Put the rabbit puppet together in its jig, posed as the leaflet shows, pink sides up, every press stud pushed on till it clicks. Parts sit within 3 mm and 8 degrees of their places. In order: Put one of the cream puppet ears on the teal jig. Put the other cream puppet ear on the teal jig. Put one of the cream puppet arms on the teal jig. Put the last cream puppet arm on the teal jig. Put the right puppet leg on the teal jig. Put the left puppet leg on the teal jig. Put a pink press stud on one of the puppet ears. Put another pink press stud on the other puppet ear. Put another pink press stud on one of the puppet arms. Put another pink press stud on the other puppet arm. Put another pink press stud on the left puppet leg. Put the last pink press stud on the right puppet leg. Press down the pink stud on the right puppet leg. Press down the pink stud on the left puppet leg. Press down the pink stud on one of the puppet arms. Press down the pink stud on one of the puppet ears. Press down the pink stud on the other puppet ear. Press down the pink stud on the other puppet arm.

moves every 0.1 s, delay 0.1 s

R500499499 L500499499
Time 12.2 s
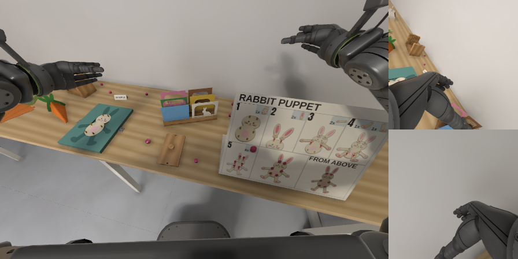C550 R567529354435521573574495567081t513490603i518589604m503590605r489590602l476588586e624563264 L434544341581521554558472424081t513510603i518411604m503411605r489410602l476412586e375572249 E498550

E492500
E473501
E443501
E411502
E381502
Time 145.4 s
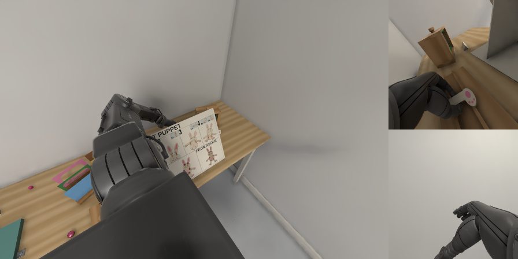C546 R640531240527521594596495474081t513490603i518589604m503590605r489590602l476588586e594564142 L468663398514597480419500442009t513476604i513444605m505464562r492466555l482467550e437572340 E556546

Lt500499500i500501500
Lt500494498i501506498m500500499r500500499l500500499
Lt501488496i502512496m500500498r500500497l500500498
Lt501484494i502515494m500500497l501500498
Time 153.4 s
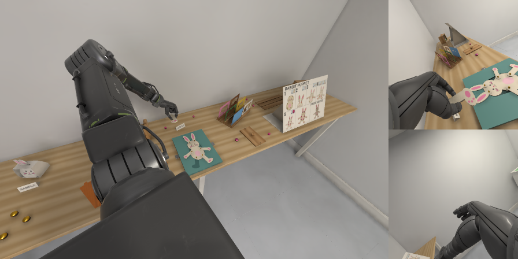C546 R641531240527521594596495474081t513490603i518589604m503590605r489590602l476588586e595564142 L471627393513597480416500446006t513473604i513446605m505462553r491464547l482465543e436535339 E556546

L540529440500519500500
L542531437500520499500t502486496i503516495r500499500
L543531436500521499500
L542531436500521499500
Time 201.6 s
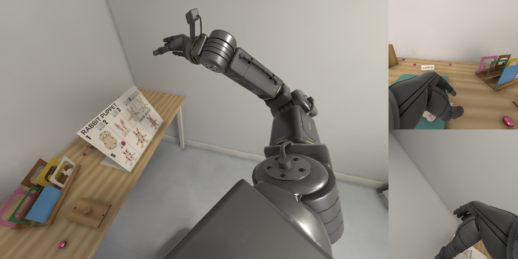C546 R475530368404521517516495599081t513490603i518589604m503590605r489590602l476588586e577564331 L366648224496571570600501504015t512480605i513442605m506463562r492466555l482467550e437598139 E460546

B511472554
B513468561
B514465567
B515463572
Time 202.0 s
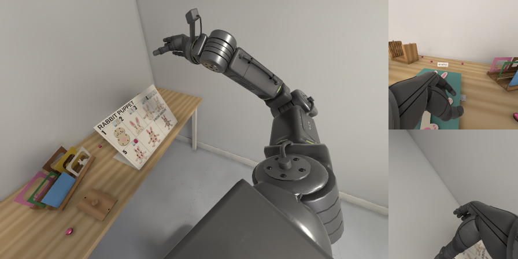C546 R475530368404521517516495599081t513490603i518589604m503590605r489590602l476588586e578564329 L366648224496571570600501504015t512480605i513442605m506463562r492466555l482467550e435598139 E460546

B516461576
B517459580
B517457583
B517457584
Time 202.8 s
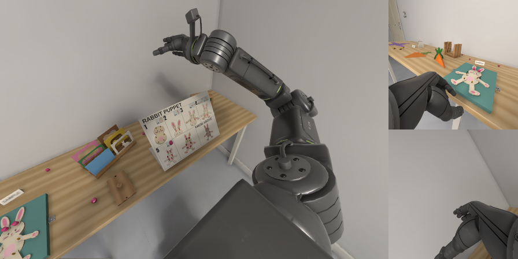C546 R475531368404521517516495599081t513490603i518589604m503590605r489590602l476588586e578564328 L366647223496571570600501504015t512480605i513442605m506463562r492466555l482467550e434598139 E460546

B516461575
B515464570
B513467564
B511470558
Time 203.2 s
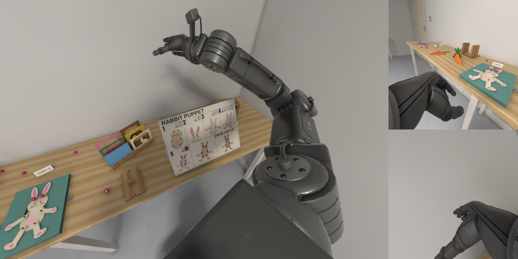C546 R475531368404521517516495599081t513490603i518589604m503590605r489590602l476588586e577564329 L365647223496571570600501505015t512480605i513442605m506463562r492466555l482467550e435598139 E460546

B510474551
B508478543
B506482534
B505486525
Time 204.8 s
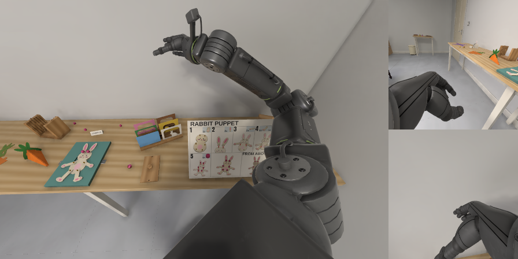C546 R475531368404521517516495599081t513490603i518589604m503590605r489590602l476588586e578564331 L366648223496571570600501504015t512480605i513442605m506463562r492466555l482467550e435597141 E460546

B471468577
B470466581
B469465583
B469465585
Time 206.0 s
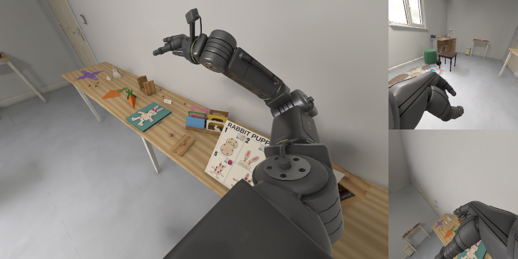C546 R475530368404521517516495599081t513490603i518589604m503590605r489590602l476588586e577564332 L365647223496571570600501504015t512480605i513442605m506463562r492466555l482467550e435598141 E460546

B482480549
B485484540
B488488531
B491492522
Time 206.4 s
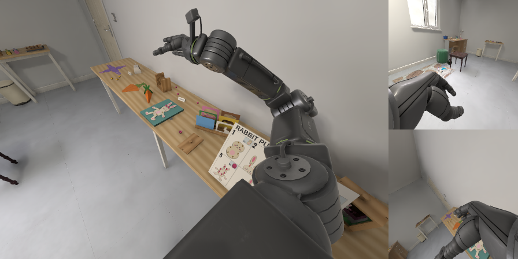C546 R475530368404521517516495599081t513490603i518589604m503590605r489590602l476588586e576564332 L365647223496571570600501505015t512480605i513442605m506463562r492466555l482467550e436598140 E460546

B495495513
hold
hold
hold
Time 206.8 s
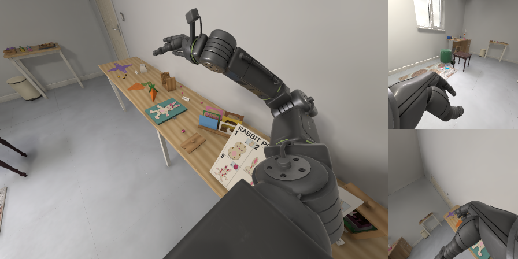C546 R475530368404521517516495599081t513490603i518589604m503590605r489590602l476588586e576564333 L365647223496571570600501505015t512480605i513442605m506463562r492466555l482467550e438598139 E460546

hold
hold
hold
Rm500497500
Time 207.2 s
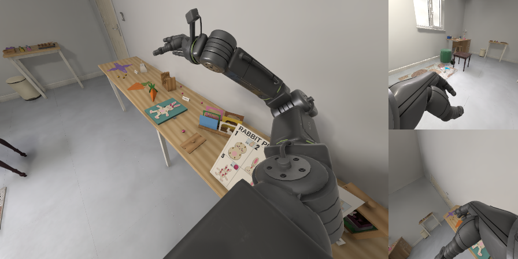C546 R475531368404521517516495599081t513490603i518589604m503590605r489590602l476588586e576564333 L366648223496571570600501505015t512480605i513442605m506463562r492466555l482467550e438598139 E460546

Ri498500500m500480498r500487501l500496502
Ri496500500m501457483r500463494l502476506
Ri496500500m502453463r502448471l505451493
Ri497500500m501471463r502459456l506451469
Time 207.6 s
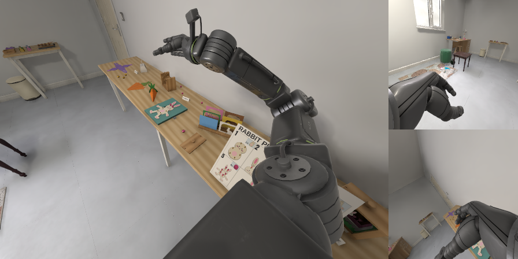C546 R475531368404521517516495599070t513490603i515589604m504556596r489563600l477572591e576564332 L366648223496571570600501505015t512480605i513442605m506463562r492466555l482467550e438598139 E460546

Rm501489477r502483464l504472462
Rr501497483l501493474
Rm500499496
Rt500501500i500499500r500500496l500501495
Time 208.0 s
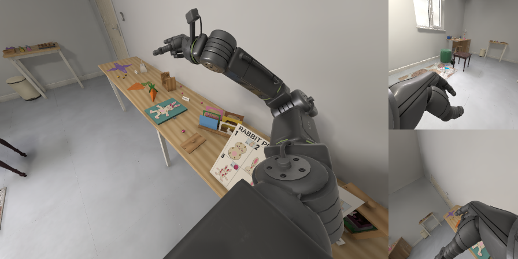C546 R475531368404521517516495599060t513489603i513589604m505536565r492534559l482532554e576564332 L366648223496571570600501505015t512480605i513442605m506463562r492466555l482467550e438598139 E460546

R506503499500500499500t500507501i500494501
R513508501500499498500t500512501i500488501
R527518503499499496500t500515501i500485501
R539526504499498493500t500513500i500486500
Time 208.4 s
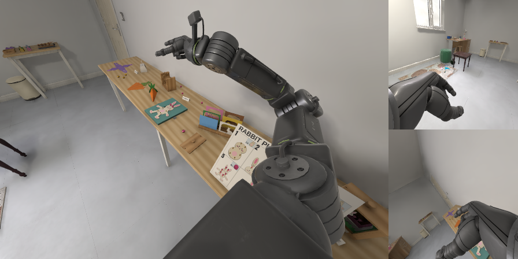C546 R477532368404522516516495599047t513499604i513579605m505536563r492534556l482533550e579563331 L366648223496571570600501504015t512480605i513442605m506463562r492466555l482467550e439598139 E460546

R550534504499498491500t500512500i500487500e562412435
R557540503498497489500t500513500i500488500e548410429
R562544505497497488500t500505500i500497500
R566545507497497488500t501517497i501485497m500500498r500500498l501500498
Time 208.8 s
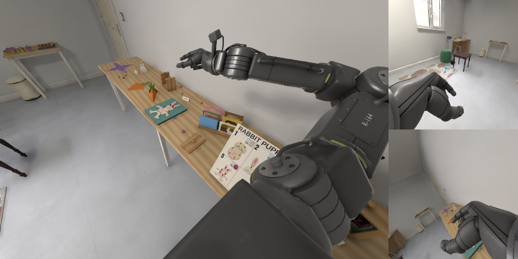C546 R492544370406531514513494599023t513514605i513563605m505536563r492534556l482533550e597541314 L365647223496571570600501504015t512480605i513442605m506463562r492466555l482467550e438598139 E460546

R566546508498497488500t500499500i500497500m500500499r500499500l501500500
R566546507498497488500t499502500i499498500r500500501
R565546507498497487500t500509498i501491498r500501500l500499500
R564546506498497487500t500499500i500501500m500500501r500501500l500499500
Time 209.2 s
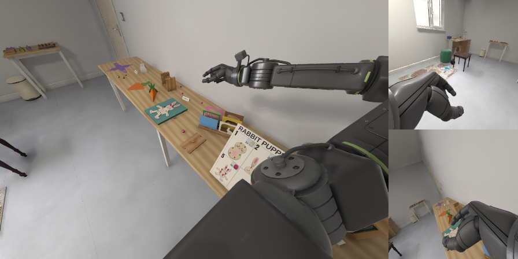C546 R513559373410543510509495600016t513519604i513558605m505536562r492534556l482533550e603528297 L365647223496571570600501504015t512480605i513442605m506463562r492466555l482467550e438598139 E460546

R563546506498497487500t500505499i500496499
R563546506498497488500t500496501i499506501r500499501
R564547507498497488500t500498501i499503501
R564547507499497487500
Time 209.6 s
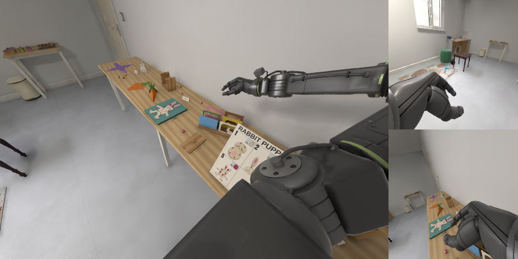C546 R531573375416554506505496600010t513523603i513555604m505536562r492534555l482532550e603522291 L366647223496571570600501504015t512480605i513442605m506463562r492466555l482467550e438598139 E460546

R563547507499497487500e501506506
R562547507499497487500
R562547507499497487500
R561549506499497487500
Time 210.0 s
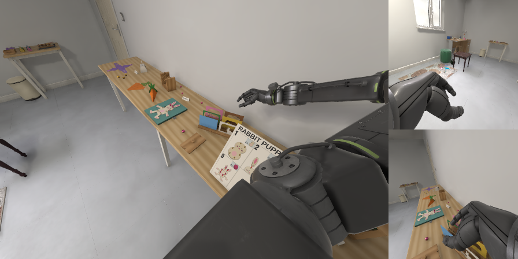C546 R555590377425566502500497600014t513520604i513558605m505536562r492533556l482532550e603523292 L365648223496571570600501504015t512480605i513442605m506463562r492466555l482467550e438598139 E460546

R555553506499497487500
R548559505499497487500
R535563504500497487500
R523564503500497487500
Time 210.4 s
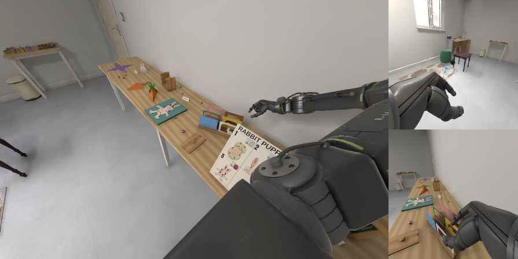C546 R571606379433574499497498600014t513520604i513558605m505536562r492533556l482532550e604530298 L365648223496571570600501504015t512480605i513442605m506463562r492466555l482467550e438598139 E460546

R512555502500498490500
R505543501500499493500
R501526500
R499513499
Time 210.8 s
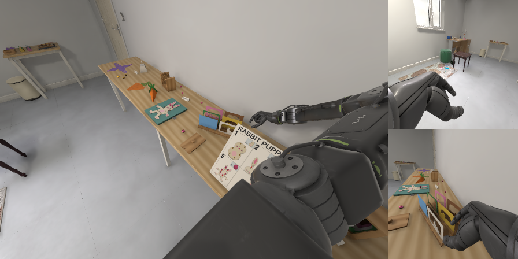C546 R578626380442582497494499600014t513520604i513558605m505536562r492533556l482532550e603540304 L365647223496571570600501504015t512480605i513442605m506463562r492466555l482467550e438598139 E460546

hold
hold
hold
hold
hold
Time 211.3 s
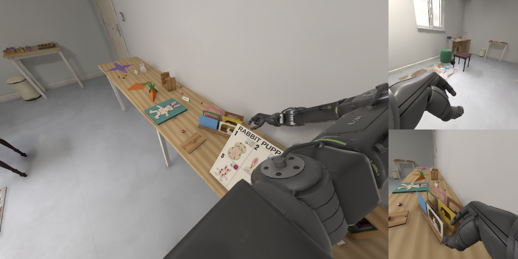C546 R577628380443582498494499600014t513520604i513558605m505536562r492533556l482532550e603542305 L365648223496571570600501504015t512480605i513442605m506463562r492466555l482467550e438598139 E460546

hold
R500498499
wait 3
R504510500500499497500
R510522501500497495500
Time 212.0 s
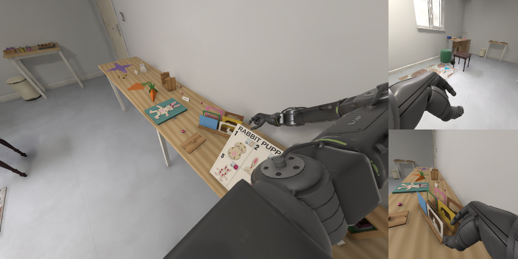C546 R577628380443582498494499600014t513520604i513558605m505536562r492533556l482532550e603542305 L365648223496571570600501505015t512480605i513442605m506463562r492466555l482467550e438598139 E460546

R519540503500495491500
R525552504501493488500
R526561504501492486500
R524562503501492486500
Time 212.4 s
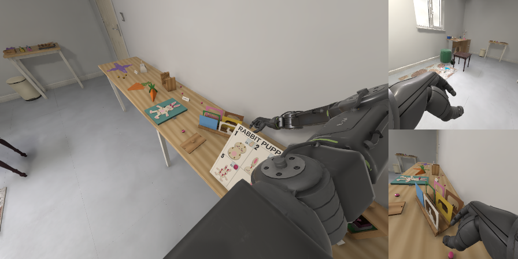C546 R583638381450586495489499599014t513520604i513558605m505536562r492533556l482532550e601548310 L365648223496571570600501504015t512480605i513442605m506463562r492466555l482467550e438598139 E460546

R517552502501494488500
R509539501
R504524500
R501513499
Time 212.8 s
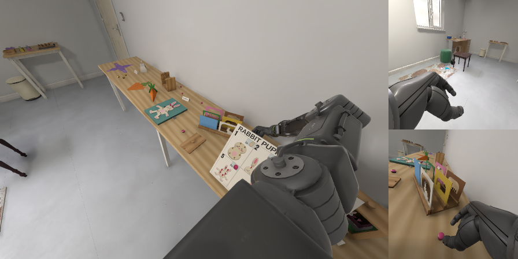C546 R589656381461592493482500598014t513520604i513558605m505536562r492533556l482532550e594561318 L365647223496571570600501504015t512480605i513442605m506463562r492466555l482467550e438598139 E460546

hold
hold
R500500500500500499500
hold
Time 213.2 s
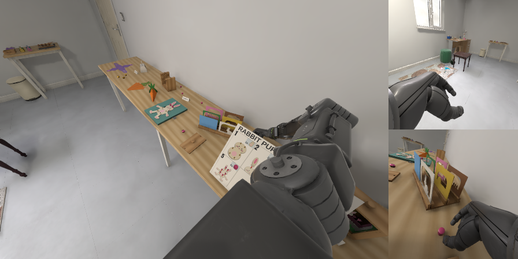C546 R590660381463593493482500598014t513520604i513558605m505536562r492533556l482532550e592564320 L365648223496571570600501505015t512480605i513442605m506463562r492466555l482467550e438598139 E460546

hold
hold
R495505498
R491510497501500500500
R488513497
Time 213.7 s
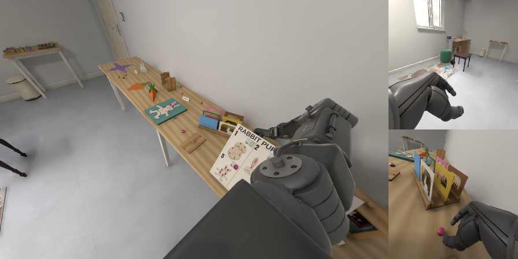C546 R590660382463593493481500598014t513520604i513558605m505536562r492533556l482532550e592564320 L365648223496571570600501505015t512480605i513442605m506463562r492466555l482467550e438598139 E460546

R489512497
R493508498
hold
hold
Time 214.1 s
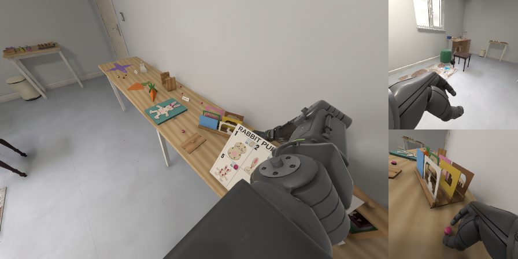C546 R586664381463593493481500598014t513520604i513558605m505536562r492533556l482532550e591566321 L365648223496571570600501505015t512480605i513442605m506463562r492466555l482467550e438598139 E460546

Rt500504500i500498500
Rt500506500i500495500
hold
Rt500505500i500495500
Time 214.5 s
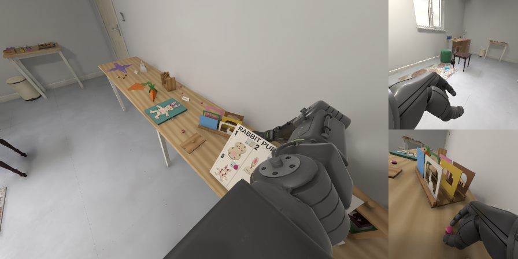C546 R586664381463593493481500598011t513523605i513556605m505536562r492533556l482532550e590566321 L365648223496571570600501505015t512480605i513442605m506463562r492466555l482467550e438598139 E460546

Rt499505500i500495500
Rt499505500i500495500
Rt499502500i500498500
Rt500505498i501495498m500500499r500500499l500501500
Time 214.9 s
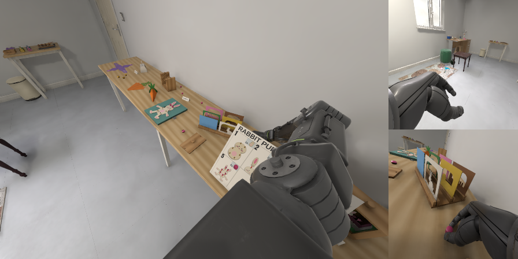C546 R586664381463593493481500598005t513527605i513552606m505536562r492533556l482532550e591566321 L365648223496571570600501505015t512480605i513442605m506463562r492466555l482467550e438598139 E460546

Rt501510496i502490496m500500498r500500498l500501498
Rt501513495i502488495m500500497r500500497l501500498
Rt500509497i501493498l501500498
Rt500505499i500496499m500500497r500500497l501500498
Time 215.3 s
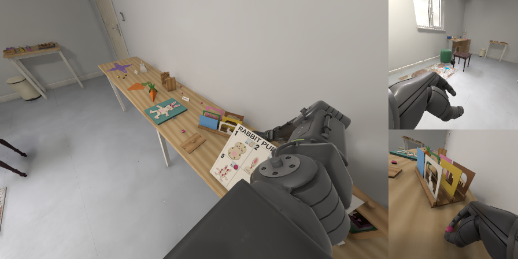C546 R586665381463593493481500598003t513528604i513550605m505537561r492533554l482533549e590566321 L365648223496571570600501505015t512480605i513442605m506463562r492466555l482467550e438598139 E460546

Rl500500498
Rm500500497r500500498
Rr500501498l500501499
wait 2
R500491499
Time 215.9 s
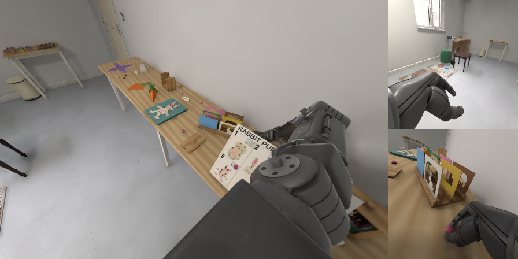C546 R586665381463593493481500598004t513528604i513551605m505537557r492534551l482533546e590566321 L365648223496571570600501505015t512480605i513442605m506463562r492466555l482467550e438598139 E460546

R500481499
R500464499
R500451499
R500439499t501507498i501494498r500501499l500500499e527458470
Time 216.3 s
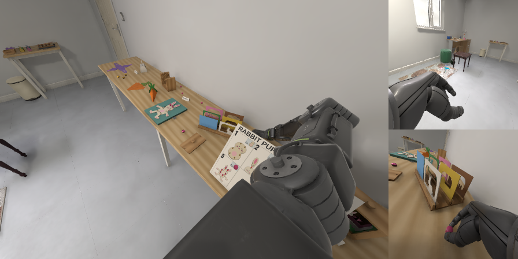C546 R586660381464593493481500598004t513527605i513551605m505537556r492534550l482534546e593562319 L365648223496571570600501505015t512480605i513442605m506463562r492466555l482467550e438598139 E460546

R499431499t501508498i501493498m500501499
R500426500t501509497i501491497m500501498r500501498
R500424500t501510497i501490497m500500498l500501499
R500424500t502511496i502489496m500500498
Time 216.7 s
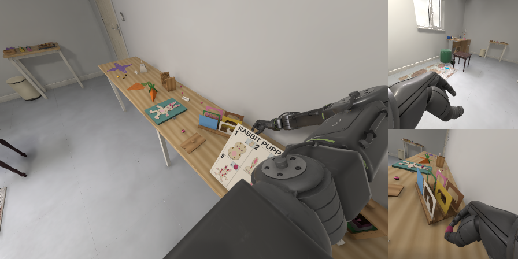C546 R586639381464593494482500598004t513528604i513551605m505537555r492535549l482534545e601547310 L365647223496571570600501505015t512480605i513442605m506463562r492466555l482467550e438598139 E460546

R499425500t502512496m500500498r499501499l500501499
R498426500
R498429500l500500499e493457483
R499438500
